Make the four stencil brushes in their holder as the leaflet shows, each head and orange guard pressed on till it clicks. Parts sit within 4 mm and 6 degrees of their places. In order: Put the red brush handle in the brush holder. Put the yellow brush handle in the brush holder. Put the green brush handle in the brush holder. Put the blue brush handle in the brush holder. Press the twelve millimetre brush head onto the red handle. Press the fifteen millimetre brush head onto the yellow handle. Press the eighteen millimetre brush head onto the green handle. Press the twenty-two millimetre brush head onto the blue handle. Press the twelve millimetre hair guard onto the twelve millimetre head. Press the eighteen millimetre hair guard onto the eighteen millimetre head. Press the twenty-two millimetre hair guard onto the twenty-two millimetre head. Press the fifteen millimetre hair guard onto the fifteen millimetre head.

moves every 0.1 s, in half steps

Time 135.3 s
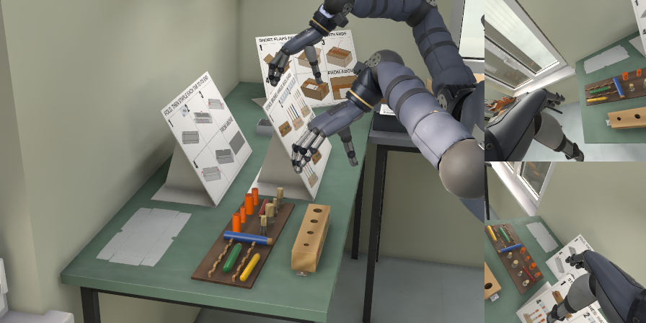C523 R531619669500600500401500487096t515488623i521606624m504606625r487607622l472604602e619584720 L539632564500600500599500513096t515512623i521394624m504394625r487393622l472396602e587605492

hold
R500496500 L500496500
R500484500e500484500 L500484500e500484500
R500468500e500468500 L500468500e500468500
R502454500e500458500 L502454500e500458500
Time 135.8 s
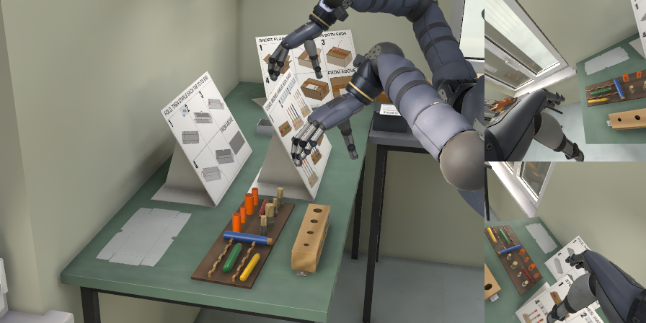C523 R531614669500600500401500487096t515488623i521606624m504606625r487607622l472604602e619580719 L539628564500600500599500513096t515512623i521394624m504394625r487393622l472396602e587602492

R502446500e502454498 L502446500e500454502
R500452500e500456498 L500450500e500454502
R500460500e500458500 L500460500e500458500
R500460500e500458500 L500462500e500460500
R500458500e500458500 L500458500e500458500
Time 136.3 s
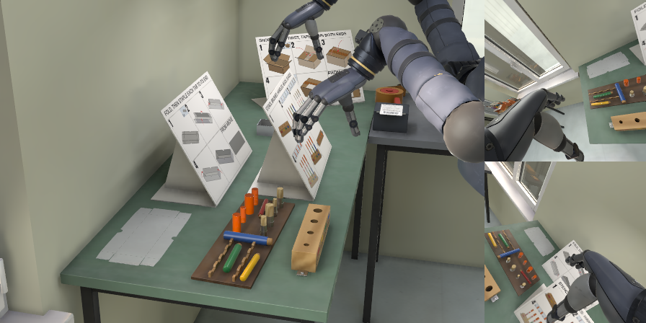C523 R531601669500600500401500487096t515488623i521606624m504606625r487607622l472604602e619568719 L539615564500600500599500513096t515512623i521394624m504394625r487393622l472396602e587590492

R500458500e500458500 L500458500e500458500
R502460500e500458500 L500458500e500458500
R500462500e500460500 L500462500e500460500
R500470500e498464502 L500472500e500466498
R500486500e498480502 L500486500e500480498
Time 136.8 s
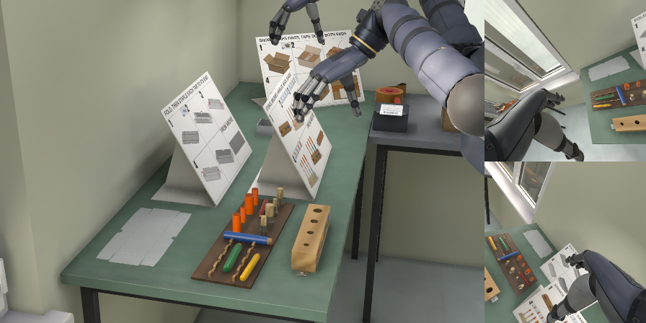C523 R531592669500600500401500487096t515488623i521606624m504606625r487607622l472604602e619558719 L539605564500600500599500513096t515512623i521394624m504394625r487393622l472396602e587579492

hold
hold
hold
hold
hold
B499500494
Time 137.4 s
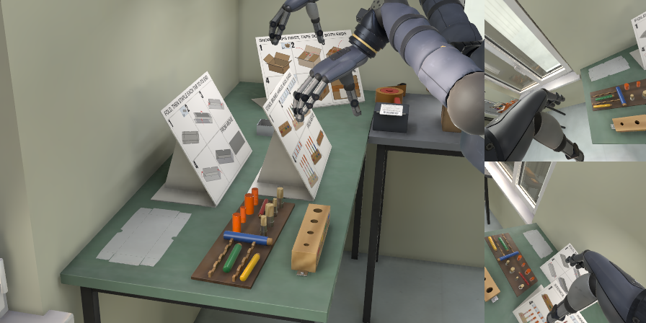C523 R531592669500600500401500487096t515488623i521606624m504606625r487607622l472604602e619557720 L539605564500600500599500513096t515512623i521394624m504394625r487393622l472396602e587578492

B497500481
B495500465
R503498505 L503498505 B493500452
B491500441
B490501433
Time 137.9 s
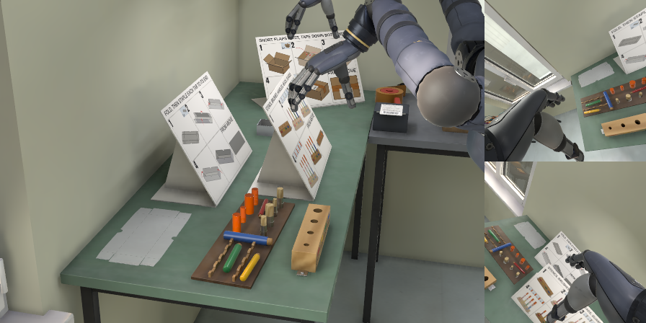C523 R544592686500600500400500501096t515488623i521606624m504606625r487607622l472604602e639557724 L538606581500600500600500499096t515512623i521394624m504394625r487393622l472396602e576578503

R504500501 B490501428
L500500500 B490501429
L500500500 B490501433
B491501440
R499498498 B493500450
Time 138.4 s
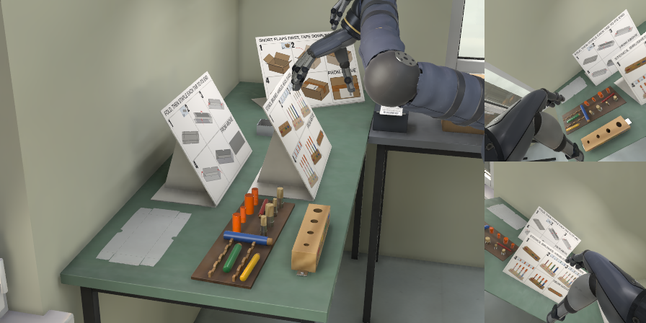C523 R576592712500600500403500526096t515488623i521606624m504606625r487607622l472604602e677557725 L543605613500600500597500474096t515512623i521394624m504394625r487393622l472396602e559578528

B494500463
L498500497 B496500477
R496500495 L496500495
R495500497 L498500494
hold
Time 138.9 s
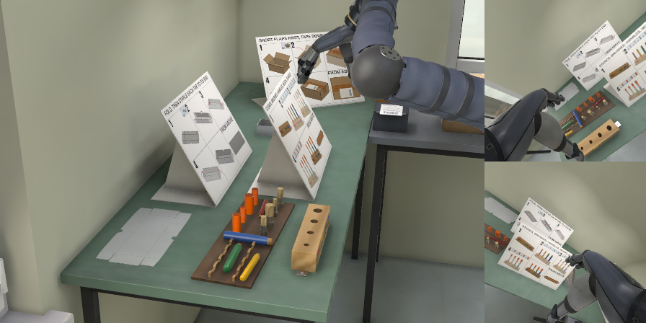C523 R587592718500600500406500533096t515488623i521606624m504606625r487607622l472604602e688557723 L546605621500600500594500467096t515512623i521394624m504394625r487393622l472396602e556578536

hold
hold
hold
hold
hold
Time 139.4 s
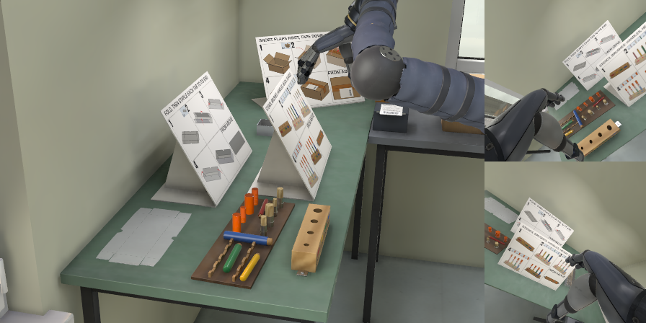C523 R586592718500600500406500533096t515488623i521606624m504606625r487607622l472604602e688557723 L546605621500600500594500467096t515512623i521394624m504394625r487393622l472396602e556578535

hold
Lm500503500
Li498500500m500520498r500513502l500503502
Li496500500m500547483r500540494l502524507
Li495500500m502556459r502561468l506556494
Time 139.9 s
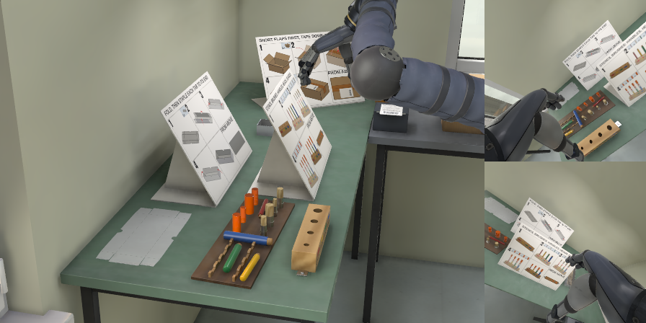C523 R586592718500600500406500533096t515488623i521606624m504606625r487607622l472604602e688557723 L546605621500600500594500467091t515512623i519394624m504417622r487410623l472402606e556578535

Lm502540454r503551450l507561465
Li498500500m502516467r502525452l504538454
Lr501505474l502510464
Lm500500496l500500488
Lt500499500i500502500r500500498l501499495
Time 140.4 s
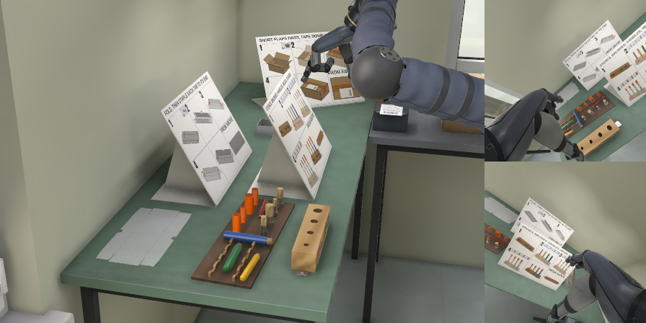C523 R586592718500600500406500533096t515488623i521606624m504606625r487607622l472604602e688557723 L546605621500600500594500467072t515512623i516395624m506457575r490460567l478462562e556578535

R505512496501492502500 L494514502t500490501i500510501
R510528490500482503500 L485534507t500487501i500512501
R516544487501474504500 L473562514503498500500t500486499i500515494
R519552485501468504500 L464586522507496499500t500488494i500514488
R520556484501464504500 L458602524510496500500t500487486i500514483
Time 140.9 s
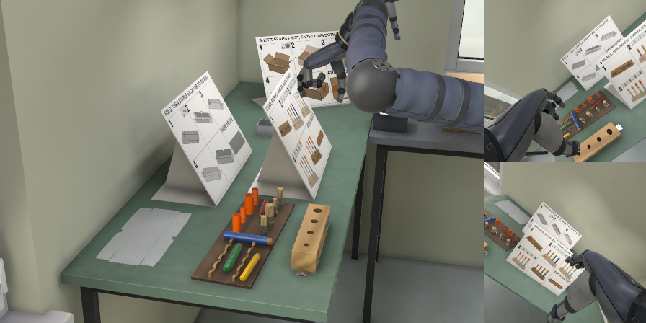C523 R589600715497600500401497516096t515488623i521606624m504606625r487607622l472604602e692568729 L540618624500600502595500468045t515495623i516415619m506456575r490460566l479461560e554586536

R520558484499462506500 L454606522511494501500t501489484i501511488e490560498
R521558481499462506500 L454608522513494503500t501490488i501510494e493558498
R522558482499464506500 L454608522513494503500t501488494i501509499e494562499
R522558482499464506500 L454608522513494503500i501505500e494564505
R521558481499464506500 L455610524513494503500t500496499i500503500
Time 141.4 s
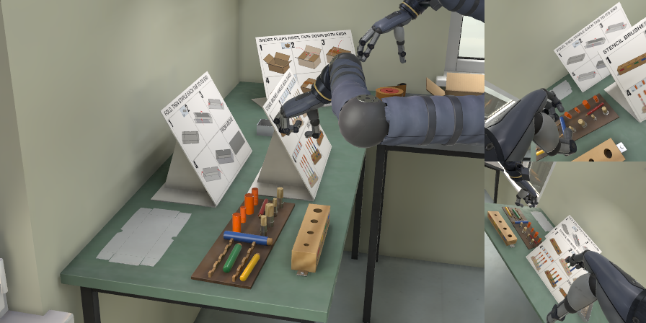C523 R594616711491600498402491481096t515488623i521606624m504606625r487607622l472604602e694598736 L528647630499599512596504473019t517477606i517431608m506456575r490460566l479461560e552602536

R521558481498462504500 L453610525513496503500
R520556484498462504500 L452608523511496501500t500501500i500501500
R522558482497464505500 L454608522511494501500t500499500e505560519
R522558482497464505500 L454608522513494503500i500504499m500500499r500500499l500500499e507558525
R520558484498464504500 L456606522513496503500t500498500i500501500m501500500e510560528
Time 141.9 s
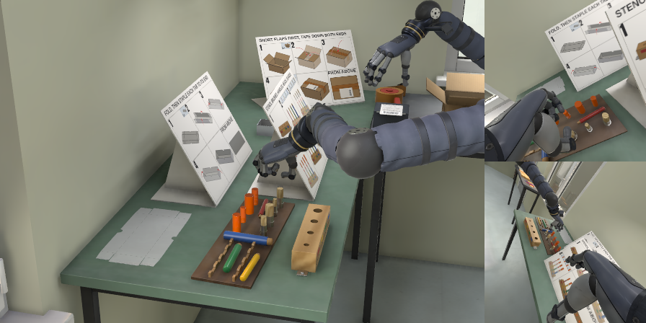C523 R599630706487599493413486452096t515488623i521606624m504606625r487607622l472604602e691630733 L517673637498598521597507477017t517476606i517431608m506456574r490460566l479461560e553620541

R520556484498464504500 L458602521511496504500t501497500i501504499m500500499l500500499e511558532
R520556484495462504500 L465582518508496504500t501499500i500499500m500500501
R520556484495464504500 L477560513r500500501
R519550485497468503500 L488532507
R516542487497474503500 L496512501
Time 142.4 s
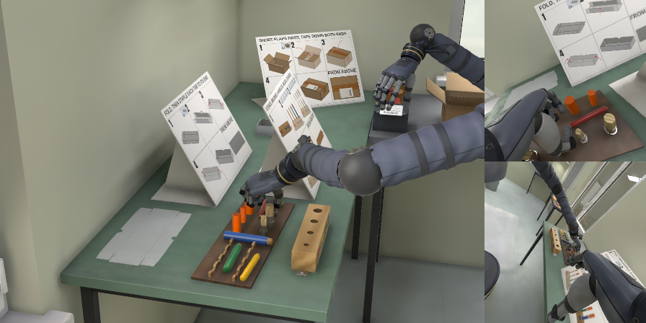C523 R605647701487598485437480425096t515488623i521606624m504606625r487607622l472604602e692643726 L508696642496596527598510480014t518474606i517433607m506456575r490460566l479461559e555631548

R508526491498484501500
Ll500500501
hold
hold
L500510503493498501500
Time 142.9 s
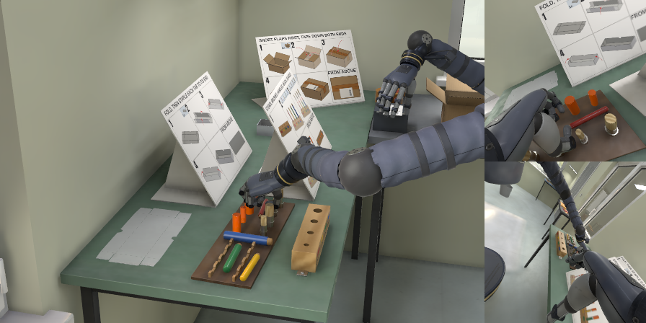C523 R606650700488598484443479421096t515488623i521606624m504606625r487607622l472604602e693644725 L508696642495596527597510480015t518474606i517432607m506456575r490460567l478461560e555631548

L502522506486498501500
L502528506487498503500
L500530503493498503500
L500530500
L502524499
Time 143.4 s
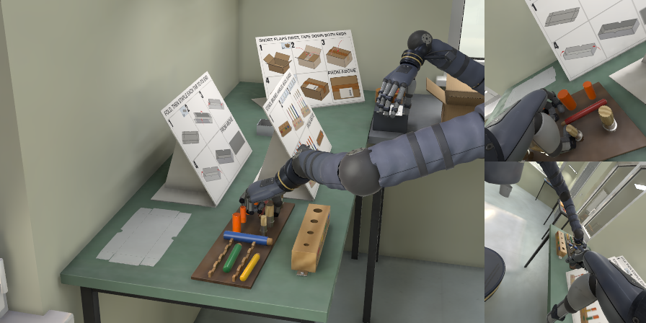C523 R606650700488598484443479421096t515488623i521606624m504606625r487607622l472604602e693644725 L508703642493598519598511481015t518474606i517432607m506456575r490460567l478461560e556634554

L502512499
L500504500
hold
Lt500495501i500504501
R500500500
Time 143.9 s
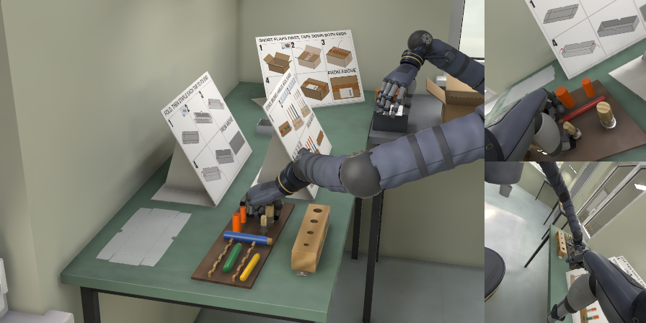C523 R606650700488598484443479421096t515488623i521606624m504606625r487607622l472604602e693644725 L508705642493598519598511481012t517473606i517434608m506456575r490460567l478461560e557635554

Li500505500
Li501506500
Lt500498500
Lt500498500i501505500
Lt500497500i501505500
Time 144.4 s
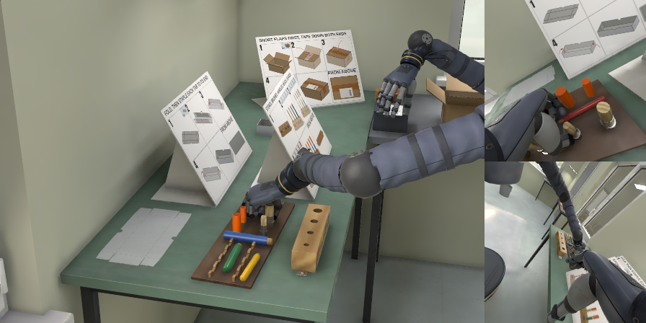C523 R606650700488598484443479421096t515488623i521606624m504606625r487607622l472604602e693644725 L508705642493598519598511481005t518469607i519441608m506457575r490460567l478461560e557635554

Lt500496500i501505500
Lt500496500i500505500
Lt500500499i500501499m500500499
Lt500498498i500503497m500500498r500499498l501500498
Li501504497m500500497r500500497
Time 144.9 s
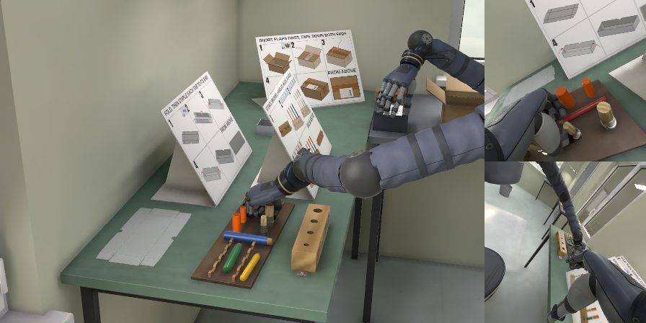C523 R606650700488598484443479421096t515488623i521606624m504606625r487607622l472604602e693644725 L508705642493598519598511481001t518467606i519444608m506456573r490460566l479461559e557635554

Lt500496498m500500497l501500497
Lm500500497r500500497l501500497
Lm500500497r500500497
Li500504498m500500497r500500497l500500498
Lm500500497r500500497l500500498
L500494500
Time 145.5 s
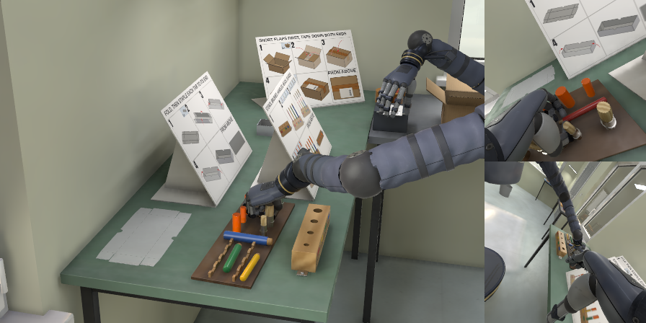C523 R606650700488598484443479421096t515488623i521606624m504606625r487607622l472604602e693644725 L508705642493598519598511481000t518466606i519444608m506456568r490460561l479461555e557635554

L500486500m500500497r500499498l500499498
L500476500e493482495
L500468500e491476495
L500452500m500499499r500499499l500499499
L500432500
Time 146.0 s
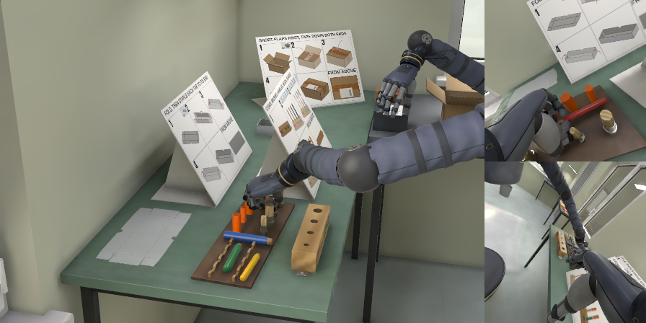C523 R606650700488598484443479421096t515488623i521606624m504606625r487607622l472604602e693644725 L508698642493598519598511481001t518466606i519444608m506456565r490459559l478460553e555630553

L504414492492500499500
L511410478478498502500r499499499e483438495
L519420466464498503500
L524440457453498505500
L528458452445498506500
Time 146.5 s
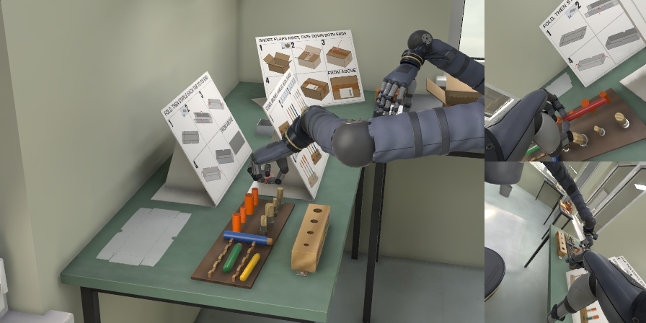C523 R606650700488598484443479421096t515488623i521606624m504606625r487607622l472604602e693644725 L511677635490599496598509480001t518466606i519444608m506455565r490458558l478459552e551616552

L527468447442498508500
L529476443442498508500e498462532
L530482442442498508500e501468536
L531484439442498508500e502476534
L532486441444498507500e502478532
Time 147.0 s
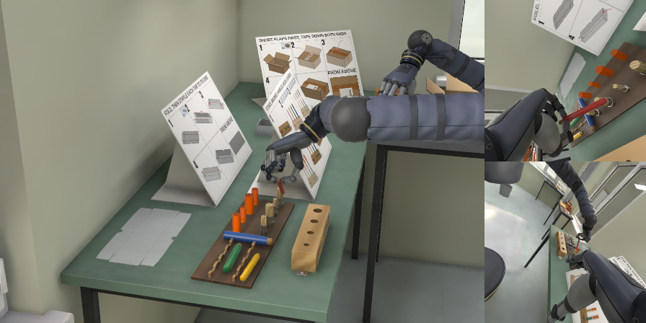C523 R606650700488598484443479421096t515488623i521606624m504606625r487607622l472604602e693644725 L519669618483583447597506478001t518466606i519444608m506455565r489458558l478459552e551607560

L531488439444498507500e503476536
Re498502501 L529488440444498510500e505468537
L531488439444500510500e506472533
L532490438444500510500e511464545
L532494435445500508500e518450560
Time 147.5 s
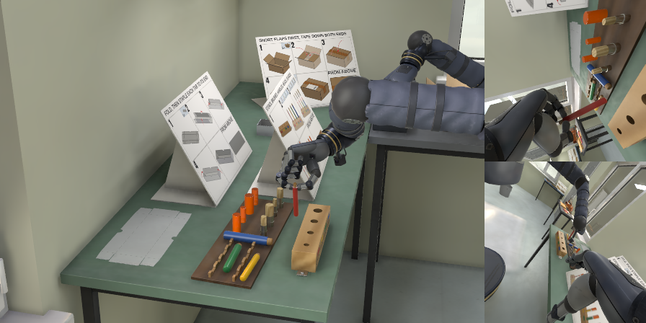C523 R606650700488598484443480421096t515488623i521606624m504606625r487607622l472604602e692645726 L527665600478545414597502477001t518466606i519444608m506455565r489458558l478459552e553599569

L531498431448500509500e524446568
L527510437459500507500e520474553
L517524458478500505500e509504527
L510526477
L502516490
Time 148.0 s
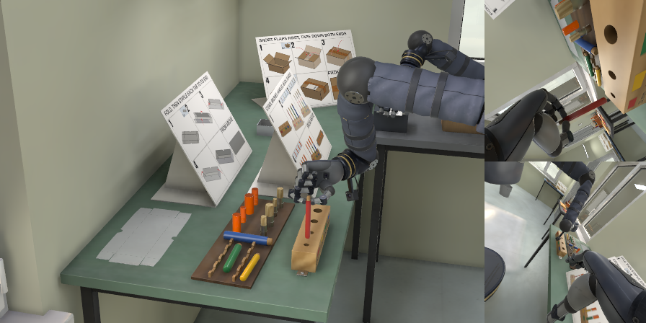C523 R606650700488598484443479421096t515488623i521606624m504606625r487607622l472604602e693645725 L533667586476517405597500476001t518466606i519444608m506455565r489458557l478459552e556594579

L500504497
hold
hold
hold
L501504502495500504500e509502524
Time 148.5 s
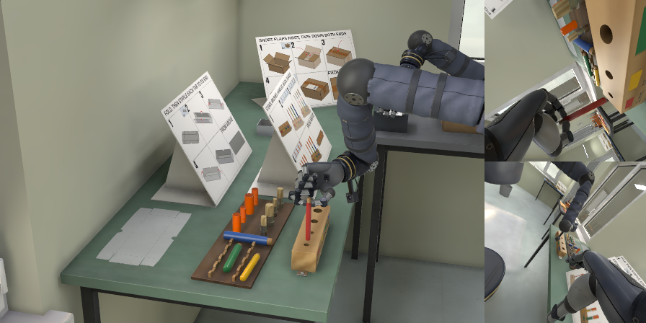C523 R606650700488598484443479421096t515488623i521606624m504606625r487607622l472604602e693645725 L533668586476518404597500476001t518466606i519444608m506455565r489458557l478459552e556595579

L501506502490500510500e515502537
L501504504492500509500
L501502504495500507500e509502521
L500502500
hold
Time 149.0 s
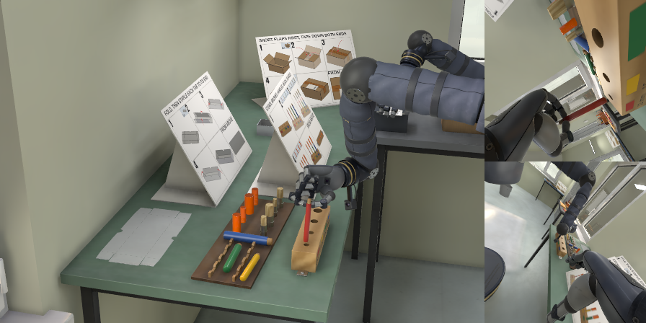C523 R606650700488598484443479421096t515488623i521606624m504606625r487607622l472604602e693644725 L533668587475510404597505476001t518466606i519444608m506455565r489458557l478459552e559596586

hold
hold
hold
L500500503
hold
hold
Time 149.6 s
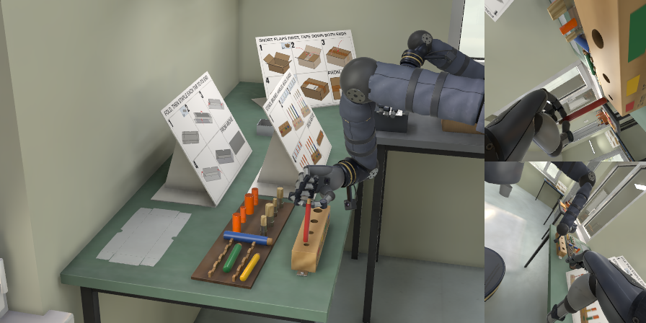C523 R606650700488598484443479421096t515488623i521606624m504606625r487607622l472604602e693644725 L533669587475511404597505476001t518466606i519444608m506455565r489458557l478459552e559596586

hold
L500502497503500497500
L499504496509500495500e491498479
L498504494511500494500e485500466
L498502494511500494500
L499506496
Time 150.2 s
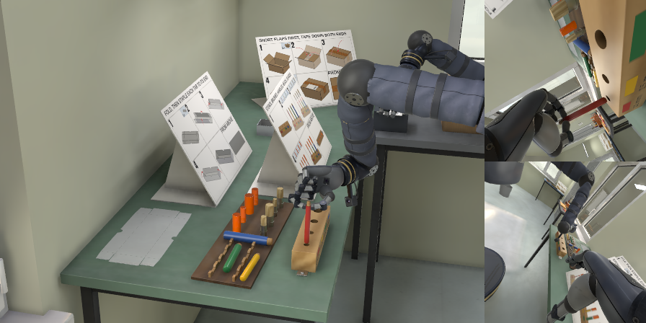C523 R606650700488598484443479421096t515488623i521606624m504606625r487607622l472604602e693645725 L533670586476518405597503476001t518466606i519444608m506455565r489458557l478459552e556595581

L500508500
L500510500
L500514500
L502524499
L502532499
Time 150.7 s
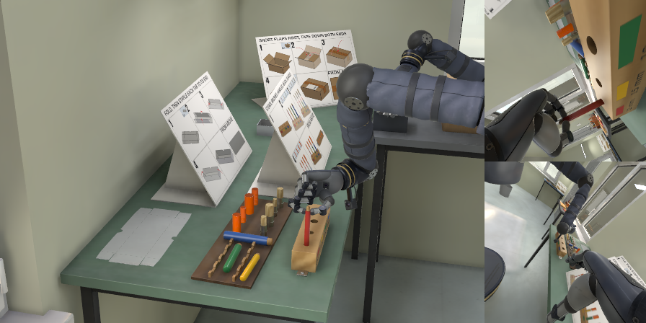C523 R606650700488598484443479421096t515488623i521606624m504606625r487607622l472604602e693644725 L533674586476519405597503476001t518466606i519444608m506455565r489458557l478459552e556599581

L500536500
L500534500
L500524500
L500512500t500499499e498518494
Lt500499500i500501500e496514488
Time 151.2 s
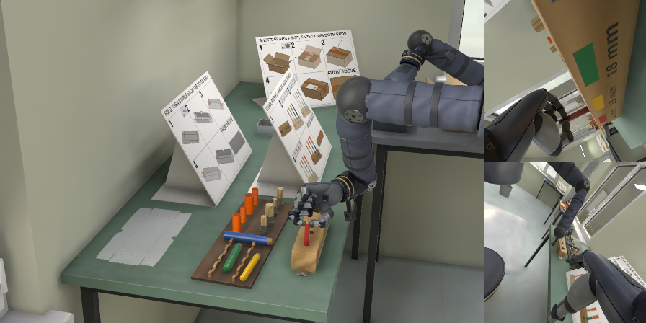C523 R606650700488598484443479421096t515488623i521606624m504606625r487607622l472604602e693645725 L533681586476519405597503476001t518466606i519444608m506455565r489458557l478459552e556605582

Lt500501500i500499500
Lt500502500i500498500
Lt500504501i499497499
L500500500t500505501i499496500
Lt500503500i499495500m500500501r500500501l500500501
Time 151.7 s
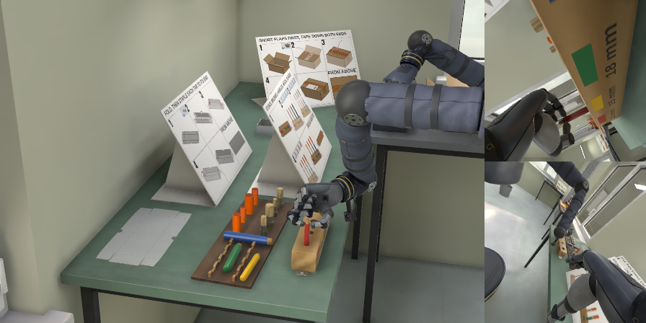C523 R606650700488598484443479421096t515488623i521606624m504606625r487607622l472604602e693645725 L533681586476519405597503476007t517470607i518441608m506455565r489458557l478459552e556606581

Lt500499499m500501505r500500502l500500503
Lm500500506r501503504
Lm500500506r500501506l501502505
Lm500500505
Lr500499503
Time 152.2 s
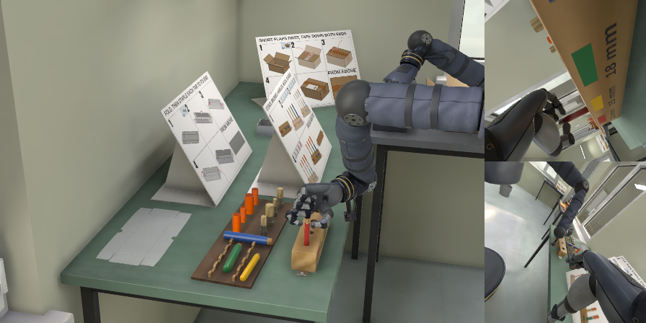C523 R606650700488598484443479421096t515488623i521606624m504606625r487607622l472604602e693645725 L533681586476519405597503476008t517469606i518437608m506456572r490460564l479461558e556606581

Lr500500502l500500502
L500496500
L500478500m500500501
L499458498503500500500r500500501
L487444497517502499500e492436471
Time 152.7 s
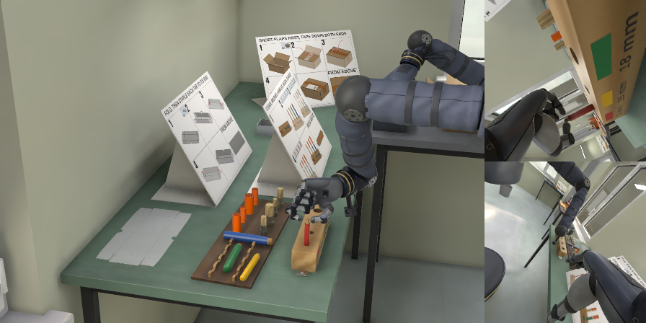C523 R606650700488598484443479421096t515488623i521606624m504606625r487607622l472604602e693644725 L532676586476520405597503476007t517469606i518437608m506456574r490460566l478461559e555602580

L475442497533504496500
L462460497543504496500e484440420
L451486496549506494500e482474399
L445504493551508493500e486490390
L445510493552508494500t500504500i500496499
